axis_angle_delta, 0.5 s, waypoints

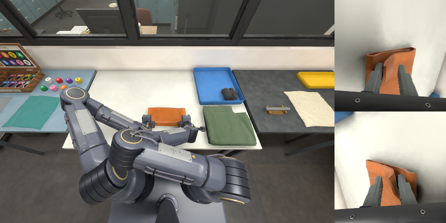R 410 -108 818, 70 -1 -71, -71 0 -70, 26. L 410 117 820, 70 0 -71, 71 0 70, 26. Base. Head 0 58. Camera 41 1 1515, 53 0 -85, 0 -100 0

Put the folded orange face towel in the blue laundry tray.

right position: -0.3 -3.1 0.2; rotation: 0.66 -0.75 -0.03 0.3
left position: -0.5 3.2 0.2; rotation: 0.32 -0.95 -0.04 0.1
base: 0.0 0.0 0.0
head: -0.1 0.0
